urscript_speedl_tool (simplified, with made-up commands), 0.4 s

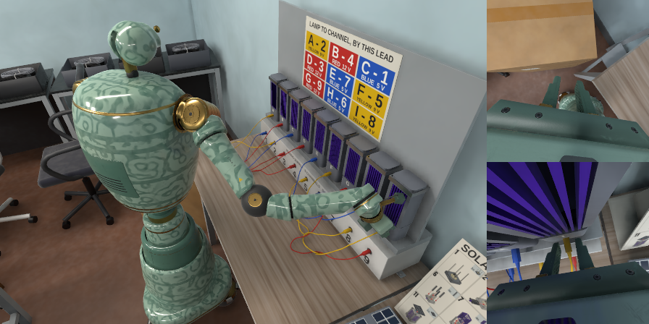R 387 802 630, 47 86 19, 38 0 -93, 28. L -479 825 1352, 18 93 33, 89 0 -46, 28. Base. Camera 981, -4 63 78, 100 6 0

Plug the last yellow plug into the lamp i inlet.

right: speedl(in_tool([-0.037, -0.002, -0.059, 0.00, 0.00, 0.00]), a=5)
right: rq_move(190)
left: speedl(in_tool([0.000, 0.000, 0.000, 0.00, 0.00, 0.00]), a=5)
left: rq_move(190)
set_base([0.000, 0.001, -0.002])
